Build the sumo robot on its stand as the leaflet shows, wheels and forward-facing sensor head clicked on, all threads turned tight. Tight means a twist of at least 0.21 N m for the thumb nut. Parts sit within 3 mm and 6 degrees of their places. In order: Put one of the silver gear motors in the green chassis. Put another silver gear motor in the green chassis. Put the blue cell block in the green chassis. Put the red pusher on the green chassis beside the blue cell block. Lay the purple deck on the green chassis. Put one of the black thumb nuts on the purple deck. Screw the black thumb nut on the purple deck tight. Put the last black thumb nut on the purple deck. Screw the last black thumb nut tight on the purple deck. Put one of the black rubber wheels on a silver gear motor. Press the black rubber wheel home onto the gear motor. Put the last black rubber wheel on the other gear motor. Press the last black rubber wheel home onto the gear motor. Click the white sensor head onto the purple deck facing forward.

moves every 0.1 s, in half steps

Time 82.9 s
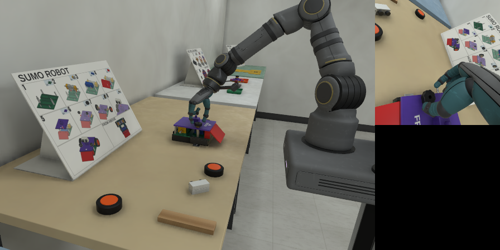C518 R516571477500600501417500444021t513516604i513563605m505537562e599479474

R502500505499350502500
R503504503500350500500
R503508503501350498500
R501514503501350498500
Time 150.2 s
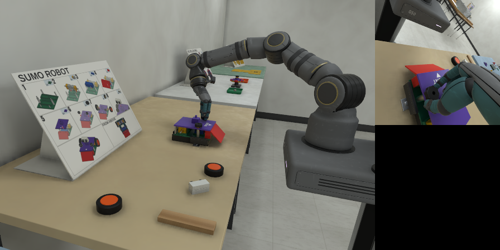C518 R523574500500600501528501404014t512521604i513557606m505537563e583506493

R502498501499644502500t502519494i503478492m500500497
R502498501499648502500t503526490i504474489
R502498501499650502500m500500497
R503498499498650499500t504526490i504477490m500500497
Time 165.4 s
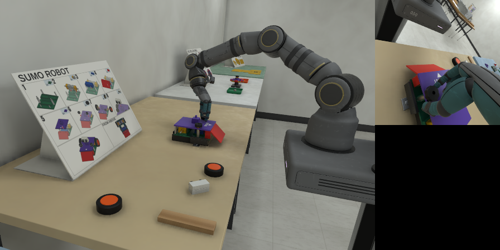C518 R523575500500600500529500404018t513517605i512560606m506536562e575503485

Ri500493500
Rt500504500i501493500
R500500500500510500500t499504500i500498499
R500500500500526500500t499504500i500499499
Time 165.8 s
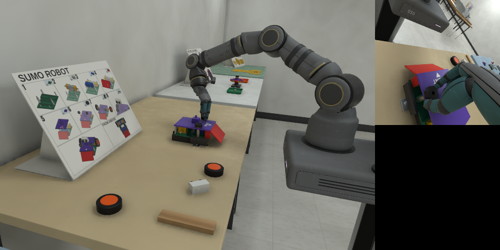C518 R523575500500600500525500403013t513521605i513557606m506536562e575503485

R502500501500564500500t500505499i501491498
R500500500500602500500t502514496i503480495m500500498
R502500501500630500500t503523491i504472489m500500497e563424479
R502500501500642500500t504527489i505471487
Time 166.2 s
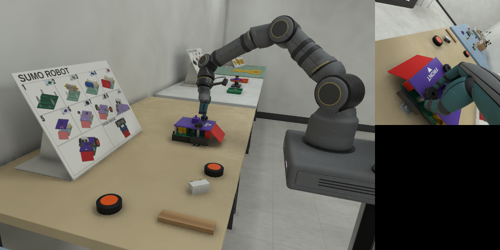C518 R522575499500600500471500404011t511521604i515553606m506536560e582495484

R502500501500646500500t505528489m500500497
R502498501500648500500m500500497
R502498501498648499500t506528490i504473488
R504500500498646499500i505474488m500500497
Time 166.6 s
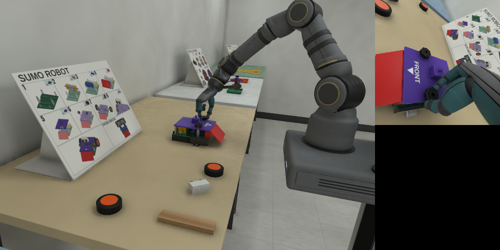C518 R522575500500600500410500457011t511520605i513552606m506536557e592482475

R504500500498646499500
R505500498501642498500
R503500497501616498500t506529489m500500498
R501500496500584500500
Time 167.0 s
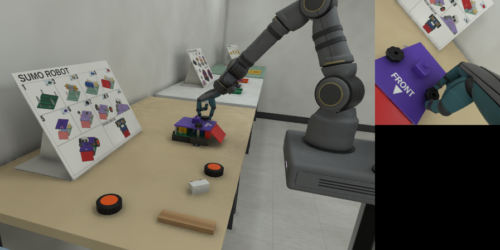C518 R523575500501600500404501529011t511521604i513553606m506537554e596475463

R500500496502560501500
R498500495500548500500t507529489m500501499
R498502495500546500500
R498502495500544500500
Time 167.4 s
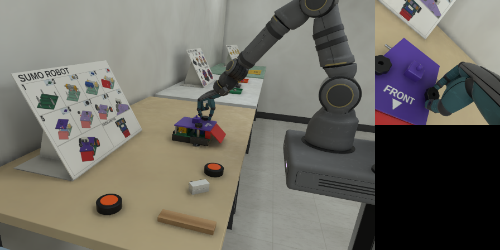C518 R524575500500600499417501556011t511521604i513553606m506537553e592474455

R498502495500546500500
R496502494501550498500e440520401
R496500494501554498500
R496498494503556499500
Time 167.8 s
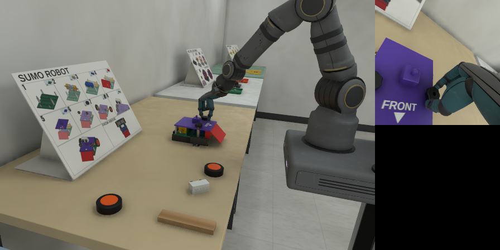C518 R524575500500600498437501577011t511522604i513554606m506538553e584476441

R493498495503558499500t508527489e441554387
R495500496503574499500
R493498495501602498500
R493498495503624499500
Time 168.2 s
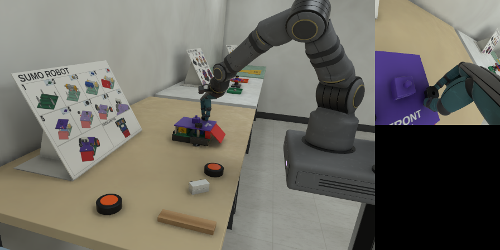C518 R524575500500600498478502597011t515522604i512554606m506538553e573488421

R491498495503638499500
R491498495503644497500
R493498495501646496500
R493500495501646496500t503526490
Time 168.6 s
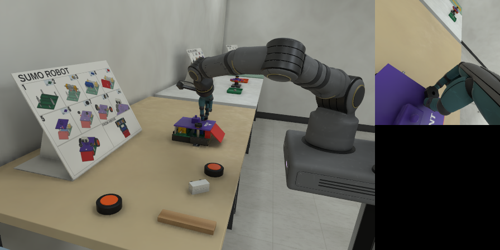C518 R523575500499600499555502584011t514523604i512555606m506538553e560512414

R494500498501646496500
R494500498501618496500
R496500499500572496500
R496500499499532497500
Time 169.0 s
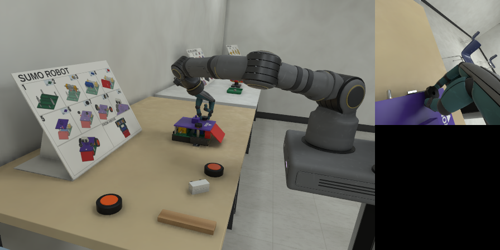C518 R523575499500600500592500540011t513523604i512555606m506538553e552520428

hold
hold
hold
R496498499t503519494i504479492
R496496499500492500500t501506499i501494499
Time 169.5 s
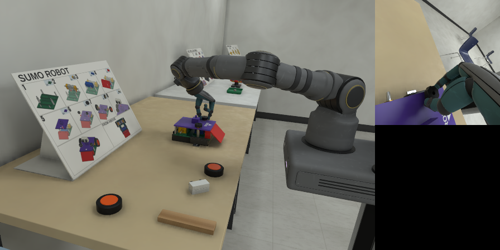C518 R523575499500600500594500535011t514523604i513555606m506538553e551520429

R496490500500452500500t500499500i500501500
R496486500500406500500t500499500i499501500e532472418
R496484499500370500500t500498500i500501500e551452397
R499484497501352498500t500497500e566432403
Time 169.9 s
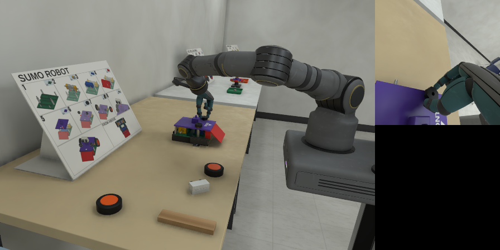C518 R523573500498600499566502575015t514521604i512560607m506538553e555516420

R499488497503346499500t500494500i501504499m500500502
R501494498503346497500t499494500i501505498m500500505
R503500499503348497500t499496500i500504499m500498506
R504502500503354499500m499499506
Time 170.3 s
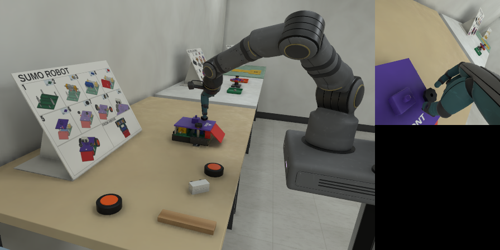C518 R523572499500600498486502599022t513516604i513564605m506536558e568498414

R503500499504380501500m499500505
R498496499503410503500i500499500
R496494499503434503500
R497494501502446501500
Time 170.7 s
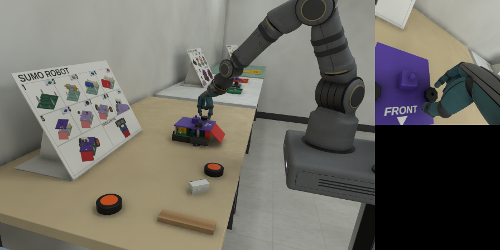C518 R523573499501600499442501581022t513515604i512564605m505537562e582478433

R497496501502450501500
R499496502500452500500
R499496502499454502500
R499494502499454502500e546490572
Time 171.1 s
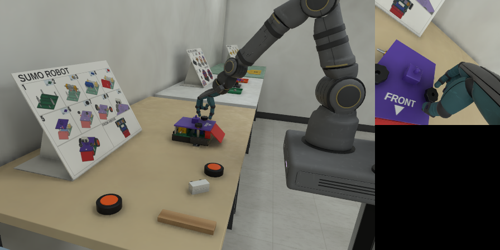C518 R523573499501600500420501560022t513515604i512563605m505537562e590474448

R499494504499454502500
R497494501500454500500
R497496501500454500500
R497496501499454502500
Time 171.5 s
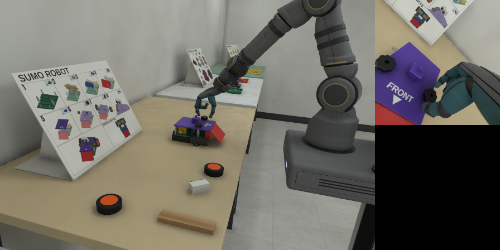C518 R523572499501600500407501538022t513515604i512563605m505537562e595473457

R499498502499450502500
R499498502499424502500
R499500502500392500500
R499500502499366502500
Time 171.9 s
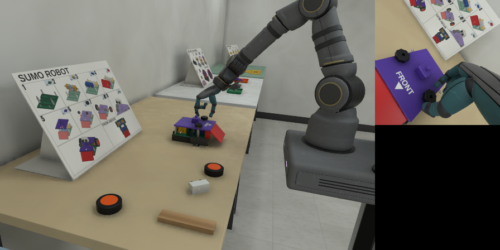C518 R523572499501600500400501493022t513515604i512563605m505537562e596475464

R499500502499354502500
R501500503499350502500
R503502503500348500500
R503504503500348500500
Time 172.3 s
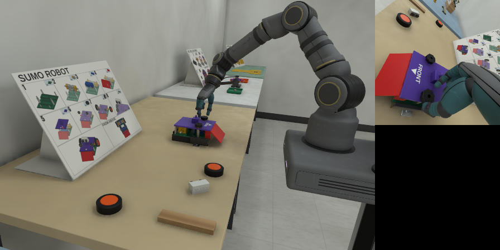C518 R522572499499600501432500427022t513515604i512563605m505537562e589484477

R504508501501348498500
R503512503501350498500
R502516501501356498500
R500512500499394497500
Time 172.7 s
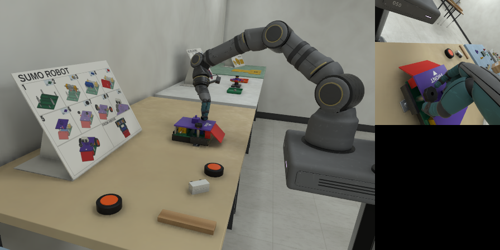C518 R523574500499600500519501402022t513515604i512563605m505537562e578499484

R500508500499438497500
R500502500
R500500500500492500500
hold
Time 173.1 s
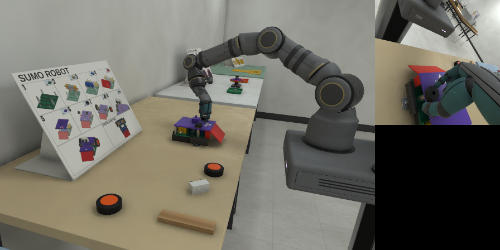C518 R523575500500600500537500407022t513515604i512563605m505537562e573504484

hold
R500498500500496500500t500505500i500495500
R500498500500494500500
Ri500495500
R500500500500502500500t500504500i500495500
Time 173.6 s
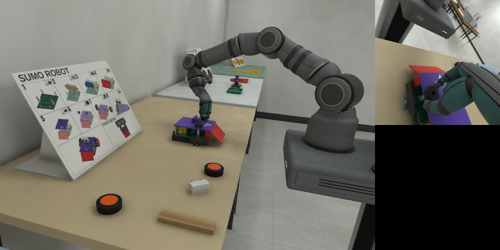C518 R523575500500600500539500408015t513520604i513559605m505537562e573504484

R500500500500514500500i500495500
R502500501500532500500t500503500i500495500
R502500501500570500500t500505499i501494499
R502500501500606500500t502519494i503481493m500500498
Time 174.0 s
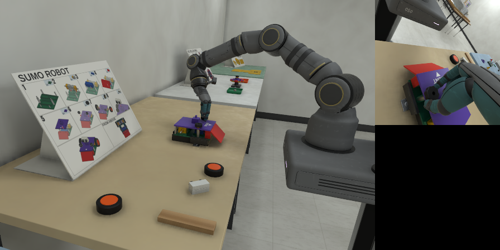C518 R523575499500600500516500401012t512521604i513556606m505537562e575502484

R500498500500634500500t504531488i505471486m500500497
R500498500500648500500t505533485i506468483
R502498501500652500500t506535484m500500497
R502498501500654500500
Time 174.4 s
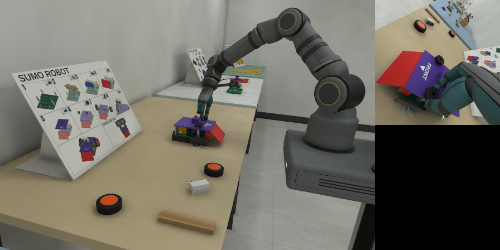C518 R523575500500600501440501420011t512522604i513554605m505537558e587489482

R503498499499654502500m500500497
R503498499499654502500
R501498496500654500500
R503498497498648499500m500500498
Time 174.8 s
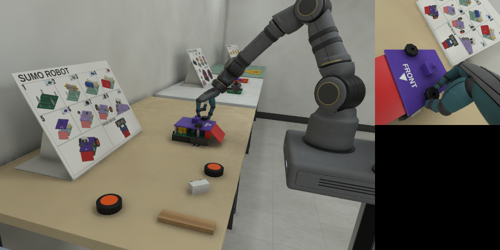C518 R523575500500600500400500495010t510522604i513554605m505537556e595478470

R503498497500618500500
R501498496500586500500
R499498497502560501500t509534484i506469484m500501498
R497500497500548500500
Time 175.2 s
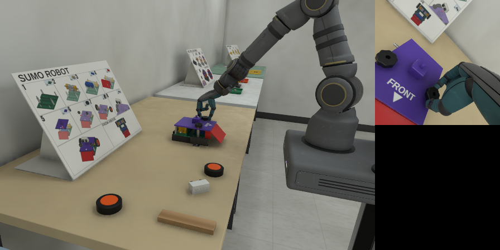C518 R524575500501600500410501544011t511523604i513554605m505537554e595474460

R497500497500544500500
R496500494500544500500
R496500494500546500500
R495500496502550501500e444520403
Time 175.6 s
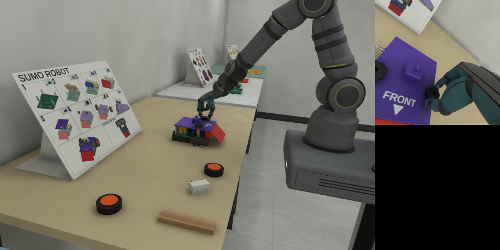C518 R524575500500600499423501563011t512523604i513555605m505538553e589474449

R495500496503554499500
R495498496503556499500e437544383
R495498496503558499500
R495498496503568499500e437574383
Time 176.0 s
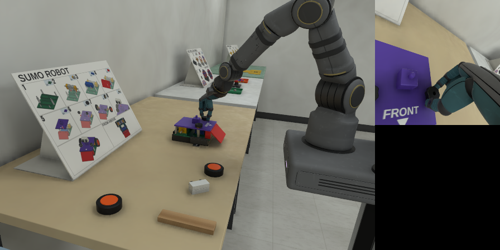C518 R524575500500600499450501587011t512523604i513555605m505538553e579480432

R493498495503594499500
R492496497503622499500e414650381
R491496497503642499500
R492498497503644499500
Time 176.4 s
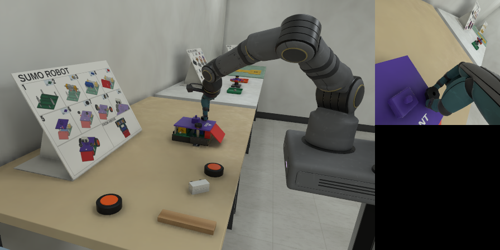C518 R523575500499600498504502600011t511523604i513555605m505538553e566500414

R495498496503630497500
R498500495501610496500t512534484
R500500496501590496500
R500500496499568497500
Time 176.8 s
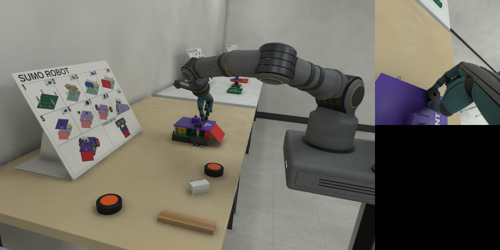C518 R523575500499600500568500573010t506524603i514555605m505538553e557515417

R500498496499542497500t516533484
R498498495499522497500
Rt518534484
hold
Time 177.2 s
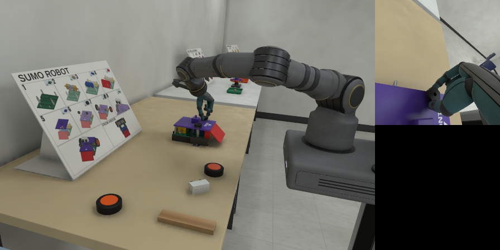C518 R523575500500600501577500563009t505524603i515555605m505538553e554517421

Rt519534483
Rt517531486i504469485
Rt509515496i500486495
Rt500499500i500501500
hold
Rt501498500i501501500
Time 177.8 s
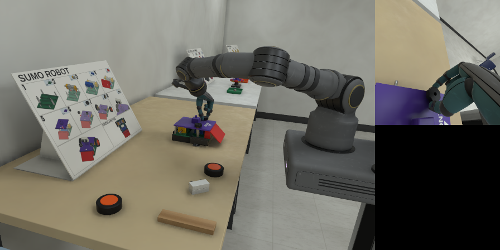C518 R523575500500600501578500563012t504523603i515558606m505538553e554517421

Rt501497500i500500499
Rt501496500i500502500
Rt504492501i499507500m500499504
Rt505493501i498507500m500500505
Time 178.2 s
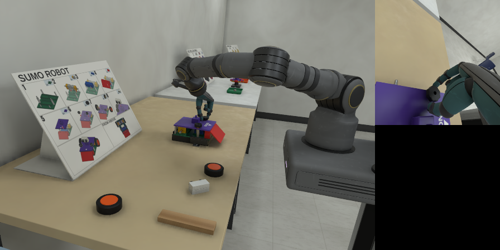C518 R523575499500600500578500563018t506519603i515562606m505538554e554517421

Rt505496501i497506500m500500505
Rt504498501i498500500m500500505
R500482500t504499501i499498500m500499504
R500458500500498500500t504499500m500499504
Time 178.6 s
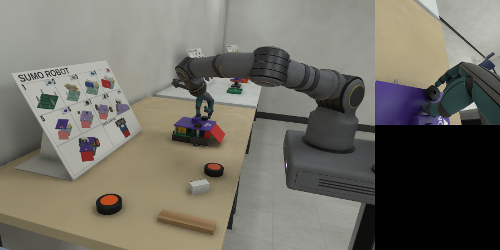C518 R523574499500600500578500563023t512515605i512565606m505537560e554517421

R492432482498484506500t501500500i500498500e522466476
R477418458496466516500
R466426430497448525500
R457442408502434530500
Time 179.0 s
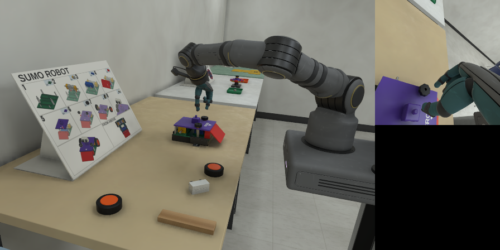C518 R519563494493600498567506574022t513515605i513564606m505536562e560509415

R458462395509426529500
R460478389514422524500
R467490388522422516500e602486409
R471496387529422508500
